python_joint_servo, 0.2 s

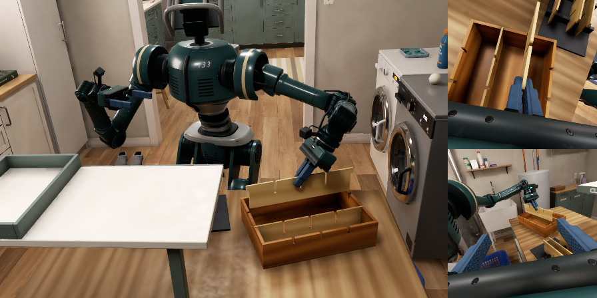R joints 28 22 -2 125 -73 81 -34, 353 -67 1177, -4 100 -7, 100 5 9, 110. L joints -5 73 22 89 -77 86 -57, 422 486 1013, 36 -47 -80, -80 -60 0, 5. Torso joints 415. Base. Camera 1417 771 1632, -80 -41 -44, -42 90 -7
right.servo_j([0.492, 0.376, -0.042, 2.188, -1.278, 1.405, -0.595])
right.gripper.move(0.110)
left.servo_j([-0.084, 1.265, 0.387, 1.553, -1.345, 1.506, -0.998])
left.gripper.move(0.005)
torso.move(0.415)
base.move(0.000, 0.000, 0.000)

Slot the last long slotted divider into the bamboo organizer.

left.servo_j([-0.084, 1.265, 0.381, 1.555, -1.348, 1.505, -0.996])
left.gripper.move(0.000)
